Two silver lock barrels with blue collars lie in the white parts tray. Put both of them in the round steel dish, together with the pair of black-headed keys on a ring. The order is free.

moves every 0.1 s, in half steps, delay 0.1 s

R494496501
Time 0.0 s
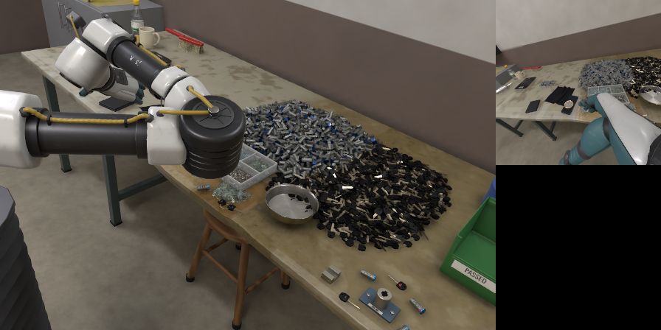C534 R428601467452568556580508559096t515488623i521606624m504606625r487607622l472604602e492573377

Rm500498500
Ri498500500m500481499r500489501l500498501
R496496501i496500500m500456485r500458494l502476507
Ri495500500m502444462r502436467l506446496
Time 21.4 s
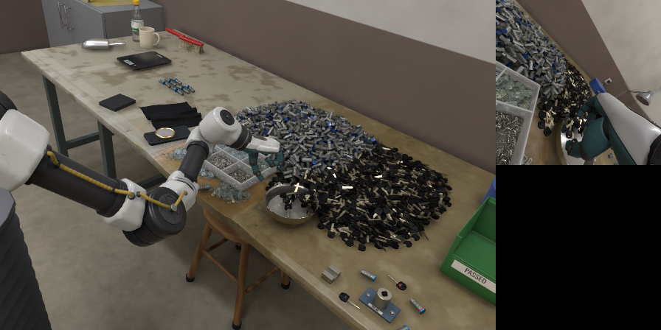C534 R527654477532594493589473537027t515518624i515576625m506544574r490540566l478539560e462630397

R406500585517516520500t500508500i500489500
R406502585517516520500t500508500i500495500
R408500585518516522500t500502500i500495500
R408500583515516520500t500503500
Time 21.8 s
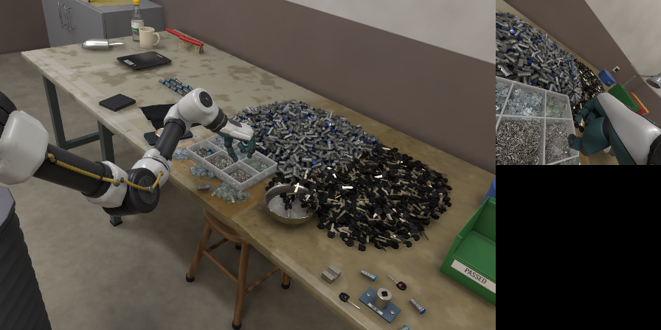C534 R507655496517599501596483523014t515526624i515567626m507544574r490540566l478539560e446630416

R409502581515516520500i500496499
R415506576515514518500t501507499i501492498m500500497r500500498l501500498
R427512566515512516500t500502500i500498500m499500500r500501500l501500500
R454524542510508511500t500505499i500495499m500500499r500501498l500500498
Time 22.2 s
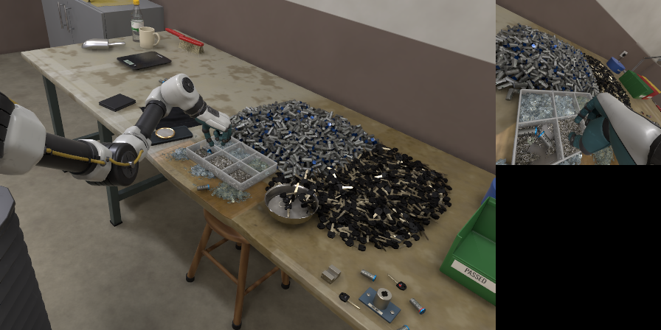C534 R489657513505599511599494511007t516530624i516561624m506544572r490540565l479539559e433624430

R478528518505504505500t499498500i499504501m500500502r500500501l500500501
R492518501
R498504498
hold
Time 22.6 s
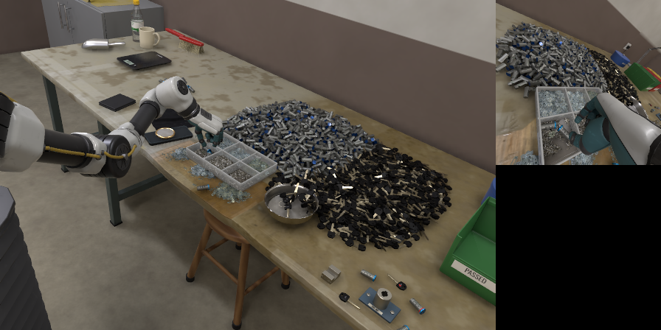C534 R487662515502599513599496510010t515529624i515564625m506544574r490540566l479539560e431623431

hold
hold
hold
R499496496
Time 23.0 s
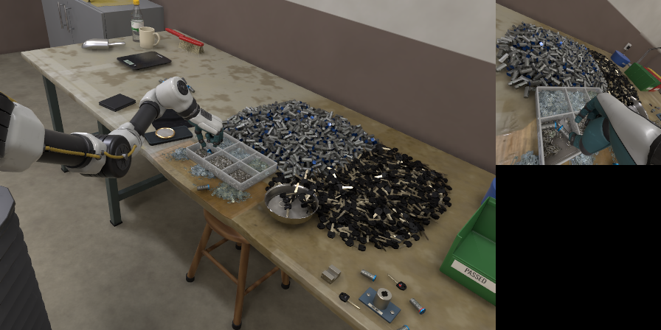C534 R487662516502599513599496510010t515529624i515564625m506544574r490540566l479539560e431623431

hold
R499496496
hold
hold
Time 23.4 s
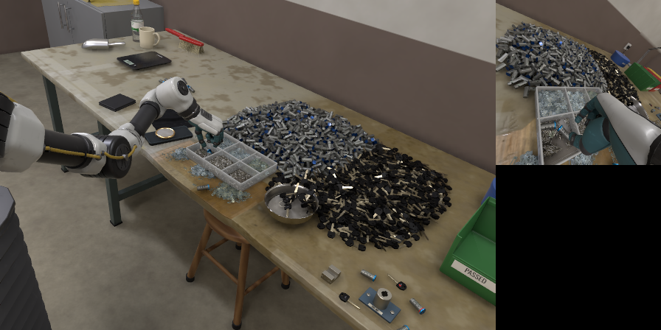C534 R487662515502599512599496510010t515529624i515564625m506544574r490540566l479539560e432623431

hold
hold
hold
hold
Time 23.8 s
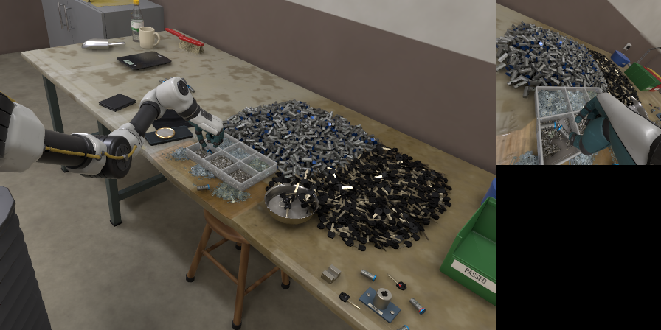C534 R487662515502599512599496510010t515529624i515564625m506544574r490540566l479539560e432623431

hold
hold
hold
hold
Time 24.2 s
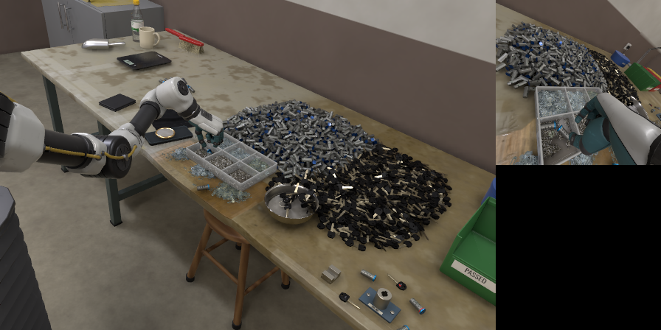C534 R487662515502599512599496510010t515529624i515564625m506544574r490540566l479539560e432623431

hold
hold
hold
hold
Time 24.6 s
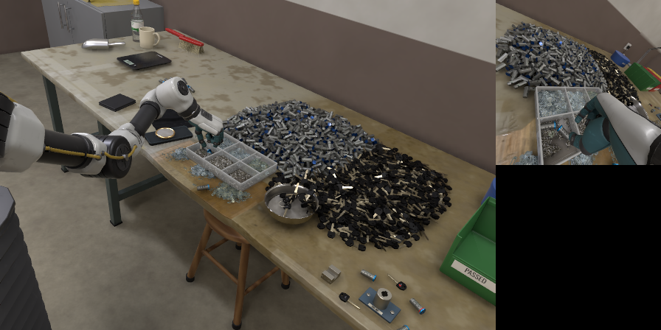C534 R487662515502599513599496510010t515529624i515564625m506544574r490540566l479539560e432623431

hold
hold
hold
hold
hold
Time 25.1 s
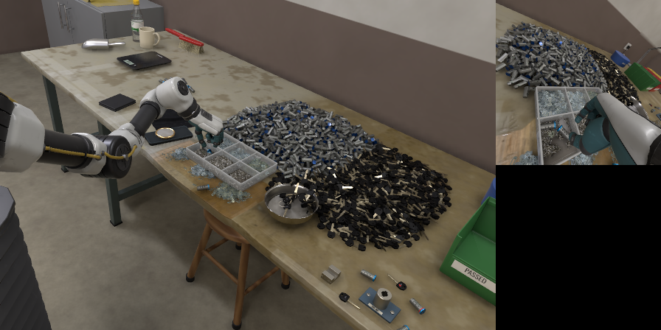C534 R487662515502599512599496510010t515529624i515564625m506544574r490540566l479539560e432623431

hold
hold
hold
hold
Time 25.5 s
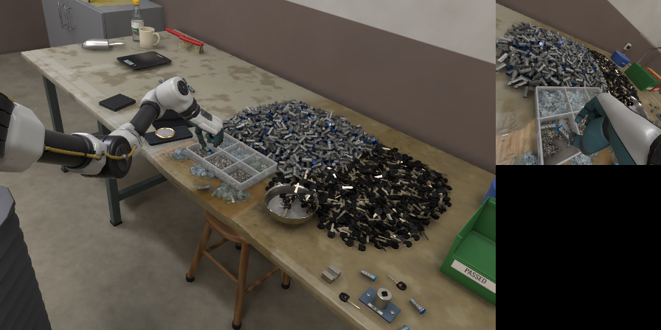C534 R487662515502599512599496510010t515529624i515564625m506544574r490540566l479539560e432623431

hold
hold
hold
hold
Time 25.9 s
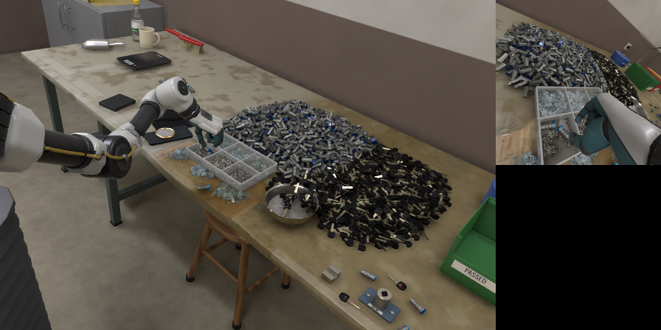C534 R487662515502599512599496510010t515529624i515564625m506544574r490540566l479539560e432623431

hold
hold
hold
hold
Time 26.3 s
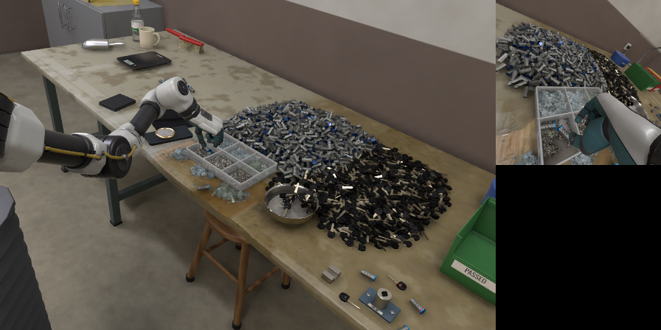C534 R487662515502599512599496510010t515529624i515564625m506544574r490540566l479539560e432623431

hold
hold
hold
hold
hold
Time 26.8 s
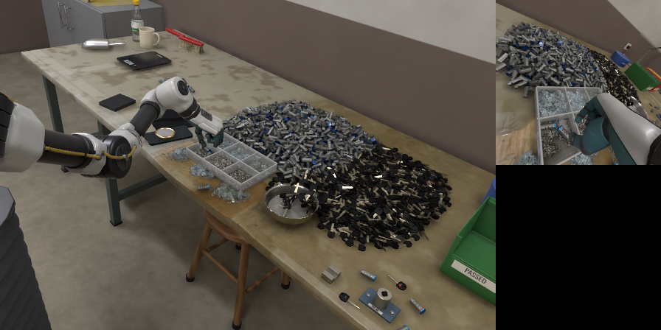C534 R487662515502599512599496510010t515529624i515564625m506544574r490540566l479539560e432623431

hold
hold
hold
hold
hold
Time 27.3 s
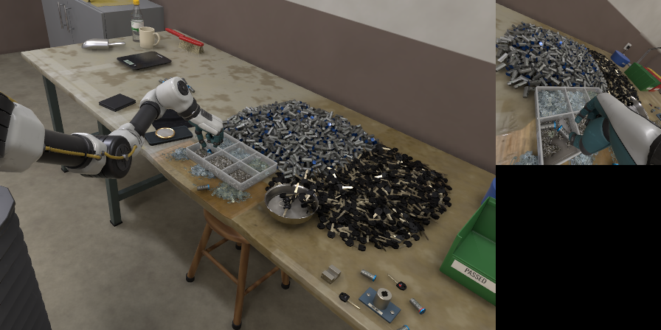C534 R487662515502599512599496510010t515529624i515564625m506544574r490540566l479539560e432623431

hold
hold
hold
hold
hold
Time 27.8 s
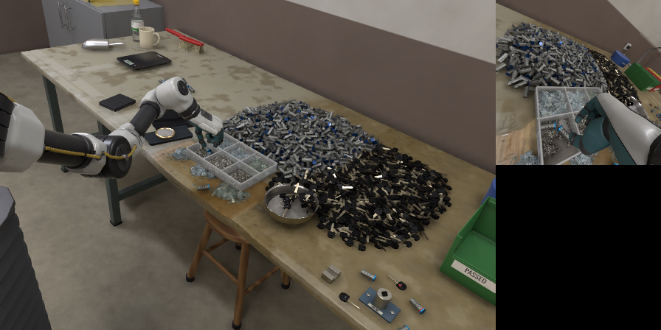C534 R487662515502599512599496510010t515529624i515564625m506544574r490540566l479539560e432623431

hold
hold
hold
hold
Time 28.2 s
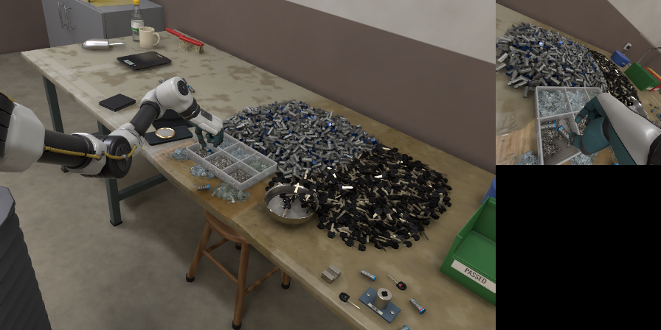C534 R487662515502599512599496510010t515529624i515564625m506544574r490540566l479539560e432623431

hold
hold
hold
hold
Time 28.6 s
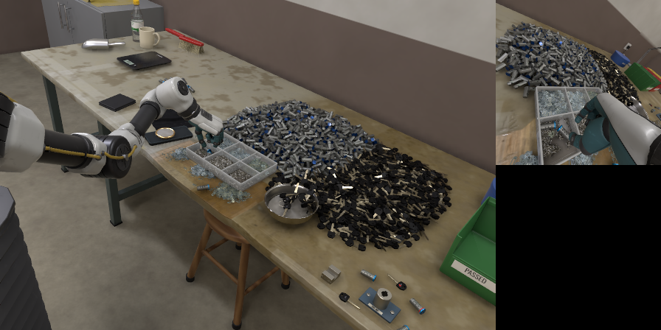C534 R487662515502599512599496510010t515529624i515564625m506544574r490540566l479539560e432623431

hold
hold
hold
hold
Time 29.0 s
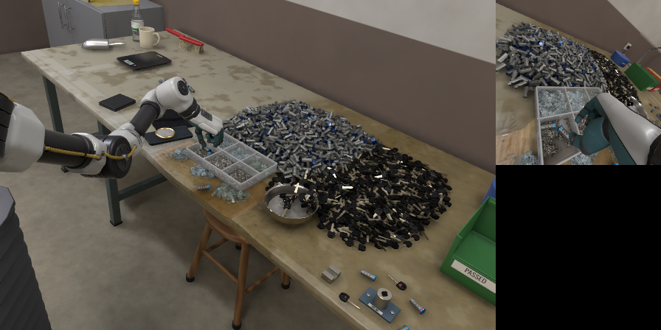C534 R487662515502599512599496510010t515529624i515564625m506544574r490540566l479539560e432623431

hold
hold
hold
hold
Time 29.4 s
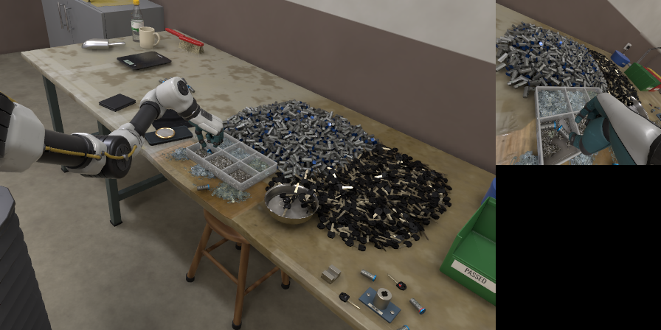C534 R487662515502599512599496510010t515529624i515564625m506544574r490540566l479539560e432623431

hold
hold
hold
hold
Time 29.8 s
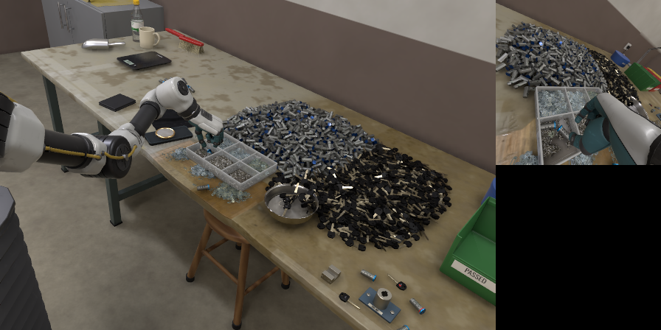C534 R487662515502599512599496510010t515529624i515564625m506544574r490540566l479539560e432623431

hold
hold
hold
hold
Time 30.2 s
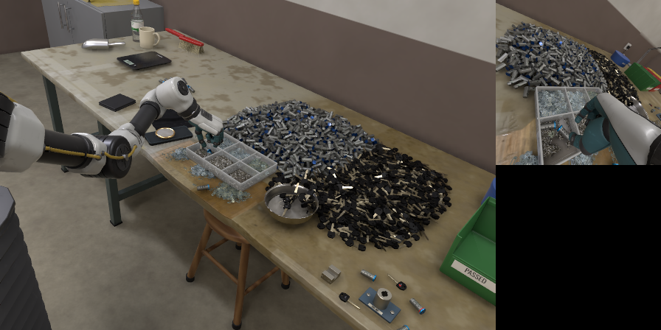C534 R487662515502599512599496510010t515529624i515564625m506544574r490540566l479539560e432623431

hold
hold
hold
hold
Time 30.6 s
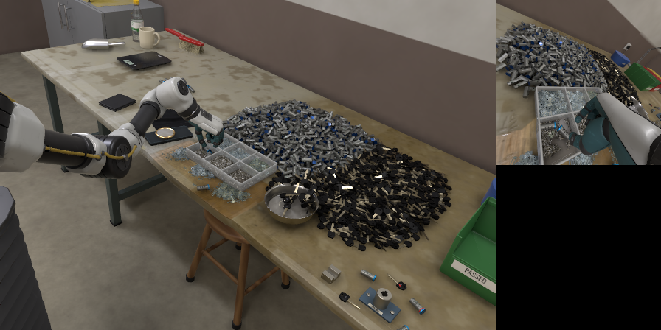C534 R487662515502599512599496510010t515529624i515564625m506544574r490540566l479539560e432623431

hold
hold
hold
R498498498
R495510507500496500500
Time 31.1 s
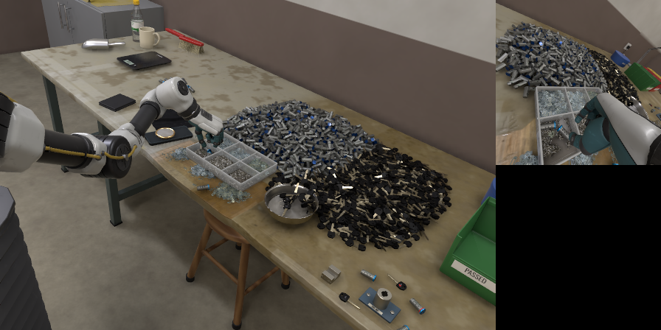C534 R487662515502599512599496510010t515529624i515564625m506544574r490540566l479539560e432623431

R492526515500492500500
R492540513500492500500
R495544505
R496536499
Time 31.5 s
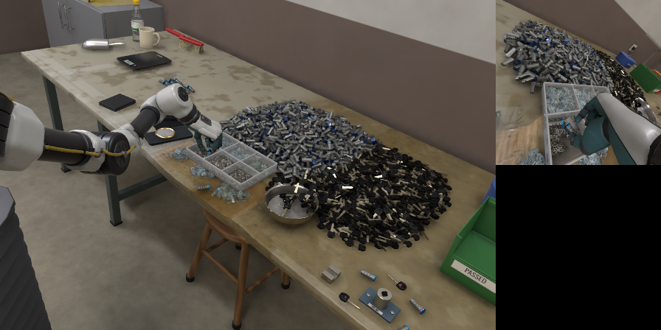C534 R486672518502599512599497514010t515529624i515564625m506544574r490540566l479539560e430622433

R498522498
hold
R498498498
hold
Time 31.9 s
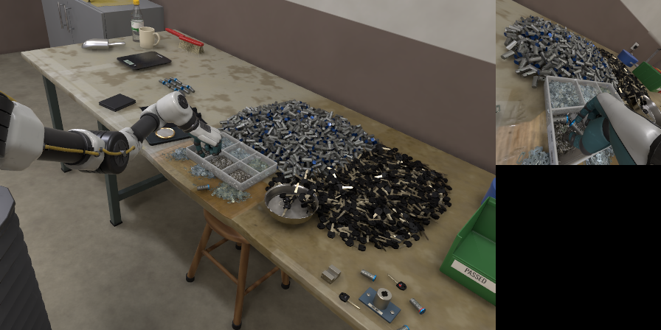C534 R486674518502599512599497514010t515529624i515564625m506544574r490540566l479539560e430622433

hold
Rt500504500i500495500
hold
hold
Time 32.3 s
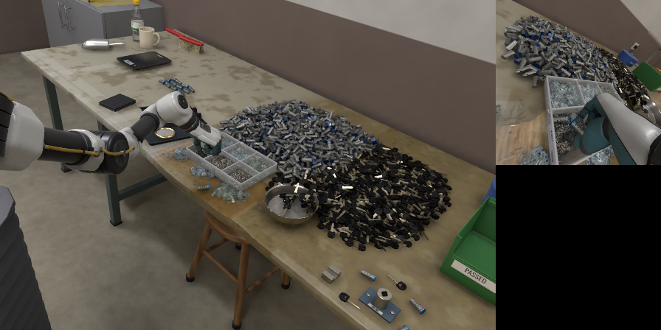C534 R486674518502599512599497514007t515531624i515561626m506544574r490540566l479539560e430622433

Rt500503501i500497500
Rt500499500
Rt501505499i501493498m500500499r500501499l500500499
R499498496t501508498i502490497m500500497r500500497l500500497
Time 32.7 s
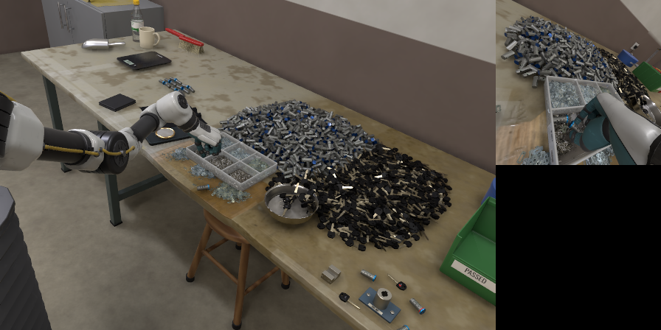C534 R486674518502599512599497514005t515532624i516559626m506544574r490540566l479539560e430622433

Rl501500497
Rm500500497r500500497
Rm500500497r500500497l501501498
Rm500500497l500500498
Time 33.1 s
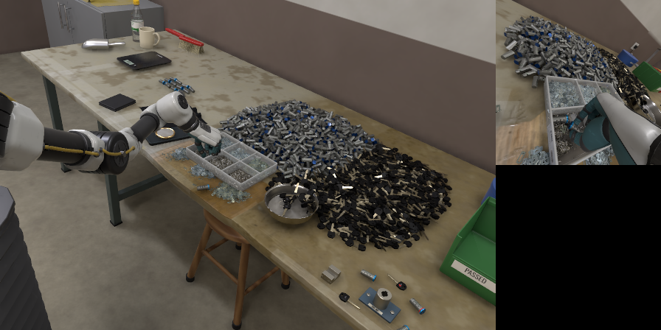C534 R486674518502599512599497514003t515533624i516557625m507544570r491540562l479540556e430622433

Rm500500497r500500497l500500498
Rm500500497l500500498
Rt500506498i500494498m500500497
R498494498r499501499l500501499
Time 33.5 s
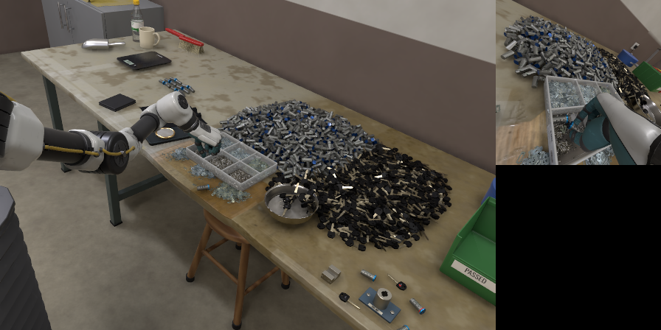C534 R486674518502599512599497514003t515533624i516557625m507544567r491540560l479540554e430622433

R498480498l500501499
R498460498t501507498i501493498
R501432494r500501499
R512418484498500498500m500500499
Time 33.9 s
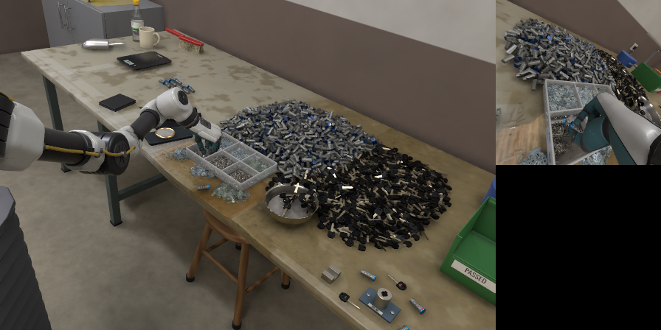C534 R486665517502599512599496514003t514533624i516557625m507544566r490541559l478541553e431623432

R538428458495498491500r500501499l500500499
R564454431490498485500r500501499
R580478413487498482500
R583486410489498481500
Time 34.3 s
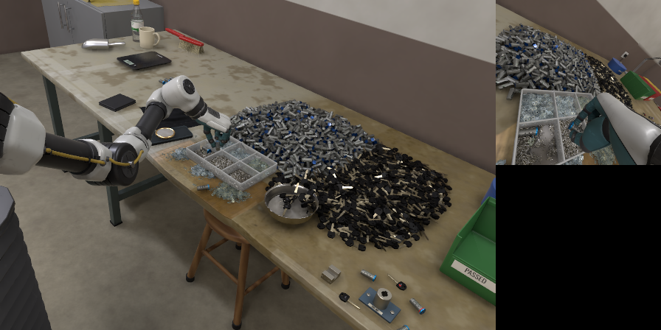C534 R498657505511599506598489516003t514533624i516557625m507544565r490542558l478541552e439627424

R583494408489496481500
R585496410487496482500
R583498410487498482500
R585496408487498480500
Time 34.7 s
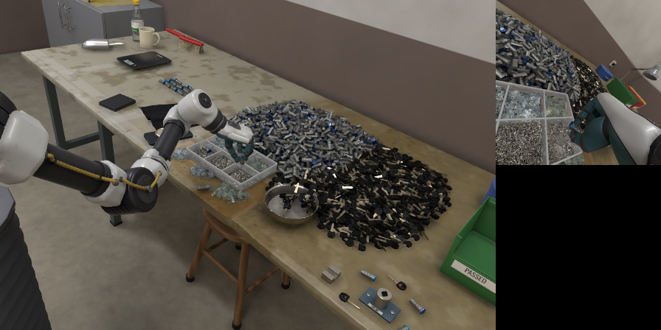C534 R517656486523597498595477519003t514533624i516557625m507544565r490542558l478541552e452632408

R585498408487498480500
R583498410487498480500
R583498410487498482500
R583498410489498481500l501500501
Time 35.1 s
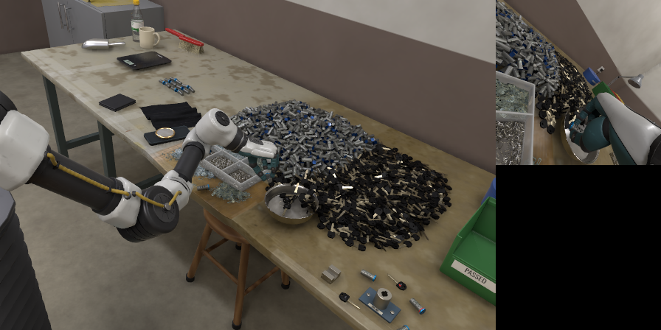C534 R535657467537592490591466524003t514533624i516557625m507544565r490542558l478541552e465629391

R580508413489498481500
R569522423489498483500
R541542451492498489500
R513554482
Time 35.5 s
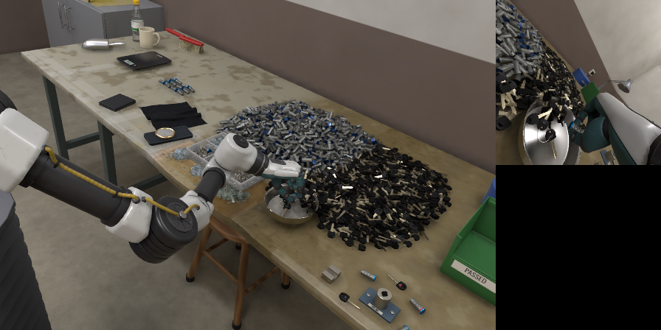C534 R550661452547587484586458528003t514533624i516557625m507544565r490542558l479541553e472625379

R497550496
R498530500
R498510498
hold
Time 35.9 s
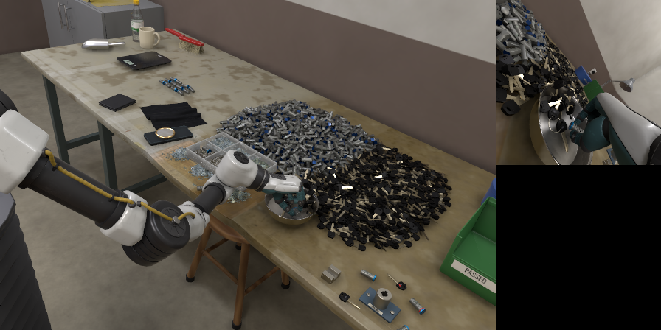C534 R550669452547587484586458528003t514533624i516557625m507544565r490542558l479541553e469628381

hold
hold
hold
hold
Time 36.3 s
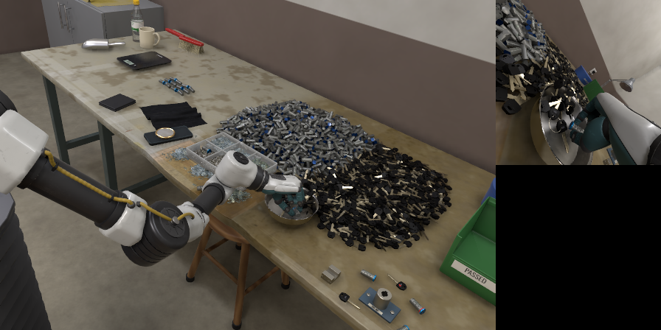C534 R550669452547587484586458528003t514533624i516557625m507544565r490542558l479541553e469628381

hold
hold
hold
R500490498t502504499i501495498
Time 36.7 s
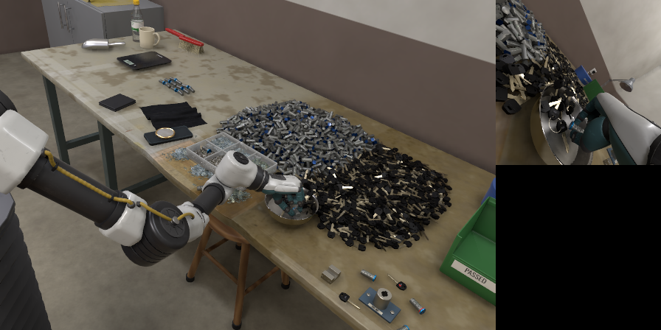C534 R550669452547587484586458528003t514533624i516557625m507544565r490542558l479541553e469628380

R500480498t500501500i500499500
R500454498t500499500i500502500
R498434498t499497500i499504500
R498432498t500494500i499509500m500500501r500500501l500500501
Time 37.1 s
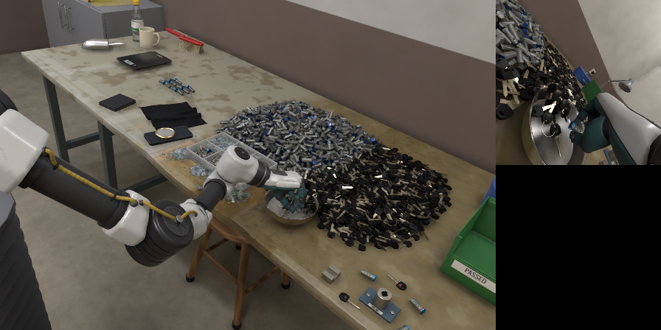C534 R550662452547587484586458528005t514531624i516559625m507544565r490542558l479541553e472625378

R498448498t500490500i499511500m500498503r500500502l500500502
R498472498t501494500m500498504l500500503
R498488498t501498500i500504500m500498504r500497504l500500503
Rm500499504r500497504
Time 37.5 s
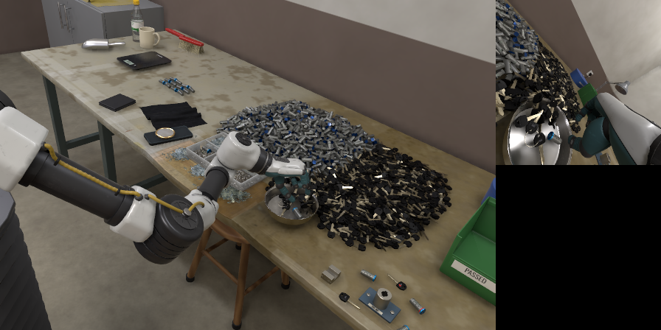C534 R550656452547587484586458528017t515524624i515569626m507542569r490540561l478541556e475621377

Rm500500502r500498504l500500502
Rm500500502
R496494501t500505500i500495500m499502504r500501503l501498503
R486494512502496502500i500494500
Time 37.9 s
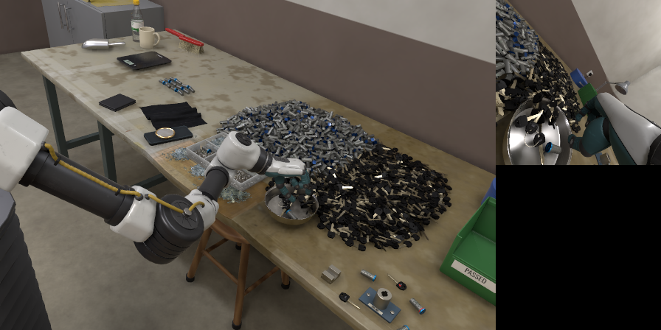C534 R550656452547587484586458528015t515525624i515569626m507542572r490539564l478540558e475621377

R470496529504492501500i500494500
R449496550507488503500t500504500i500494500
R432494569507482505500t500504500
R420492581509480505500
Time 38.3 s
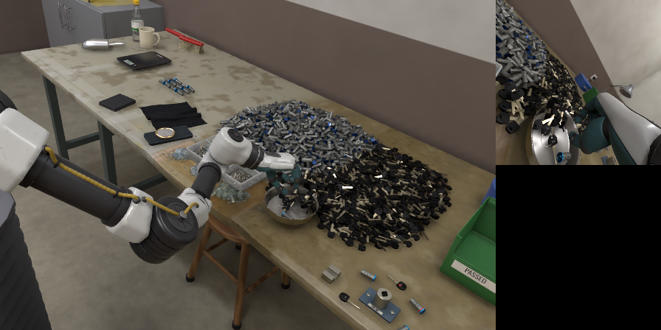C534 R541655462546588491585459534007t515531624i515562626m506544575r490540566l479539560e471626381

R415494588509478505500t501503499i501494498m500500499r500500499l500500499
R413496590509476507500t500501500i500499500m501500500r499500500l500501500
R413494590509476507500i500501500l500501500
R415494590509476507500l500500501
